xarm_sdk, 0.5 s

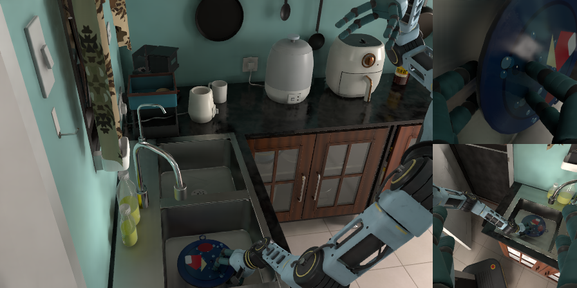R 319 -62 801, 21 82 -53, 95 -29 -8, 112, tips 19 -66 131, 19 66 131, -19 66 131, -19 -66 131. L 517 227 51, 64 8 -77, 76 10 64, 43, tips 19 28 131, 19 -31 131, -19 -29 131, -19 31 131. Camera 69 896 1106, 48 -67 -57, -81 -59 0
right.set_servo_cartesian([319.1, -61.6, 801.1, -171.5, -57.6, 65.9])
right.set_gripper_position(850)
right.move_thumb(18.6, -65.8, 131.2)
right.move_index(18.6, 65.7, 131.2)
right.move_middle(-18.6, 65.7, 131.2)
right.move_ring(-18.6, -65.7, 131.2)
left.set_servo_cartesian([516.9, 226.9, 51.1, 140.1, 0.1, 97.7])
left.set_gripper_position(324)
left.move_thumb(18.6, 27.5, 130.9)
left.move_index(18.6, -31.2, 131.3)
left.move_middle(-18.6, -29.4, 131.3)
left.move_ring(-18.6, 31.2, 131.3)

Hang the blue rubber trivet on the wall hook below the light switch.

right.set_servo_cartesian([320.2, -61.4, 800.8, -171.5, -57.6, 65.9])
left.set_servo_cartesian([521.9, 227.4, 51.3, 138.9, -0.2, 97.6])
left.set_gripper_position(274)
left.move_thumb(18.6, 30.5, 131.0)
left.move_index(18.6, -21.2, 131.4)
left.move_middle(-18.6, -19.2, 131.3)
left.move_ring(-18.6, 28.3, 131.3)
